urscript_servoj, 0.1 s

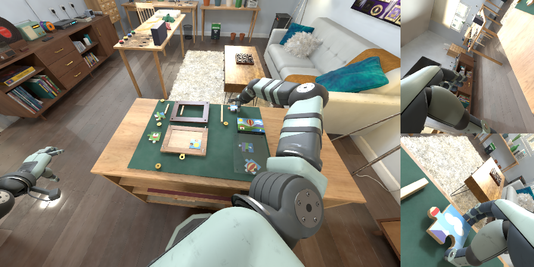R joints 121 65 29 71 37 6 -41, 523 -598 31, 0 0 -100, 77 -64 0, 51, tips 13 7 105, 20 71 105, 6 71 106, -8 34 50. L joints 135 -10 -40 117 -59 33 -37, 559 261 161, 43 4 -90, -84 38 -39, 81, tips 13 10 103, 18 -89 104, 3 -89 105, -11 -90 102. Torso joints 674. Base. Head -34 52. Camera 117 -44 600, 51 -34 -79, -56 -83 0
servoj([2.1074, 1.1287, 0.5020, 1.2438, 0.6409, 0.0985, -0.7159]) # right
rq_move(93) # right
set_thumb([0.013, 0.007, 0.105]) # right
set_index([0.020, 0.071, 0.105]) # right
set_middle([0.006, 0.071, 0.106]) # right
set_ring([-0.008, 0.034, 0.050]) # right
servoj([2.3552, -0.1664, -0.6931, 2.0486, -1.0336, 0.5833, -0.6515]) # left
rq_move(0) # left
set_thumb([0.013, 0.010, 0.103]) # left
set_index([0.018, -0.089, 0.104]) # left
set_middle([0.003, -0.089, 0.105]) # left
set_ring([-0.011, -0.090, 0.102]) # left
set_torso([0.674])
set_base([0.000, 0.000, 0.0000])
set_head([-0.5885, 0.9110])

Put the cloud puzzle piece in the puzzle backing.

servoj([2.2282, 1.1386, 0.4894, 1.2911, 0.7337, 0.1008, -0.7356]) # right
rq_move(140) # right
set_thumb([0.014, 0.017, 0.105]) # right
set_index([0.020, 0.066, 0.105]) # right
set_middle([0.005, 0.066, 0.105]) # right
set_ring([-0.008, 0.035, 0.048]) # right
servoj([2.3554, -0.1650, -0.6936, 2.0491, -1.0348, 0.5831, -0.6532]) # left
set_base([0.000, 0.000, -0.0002])
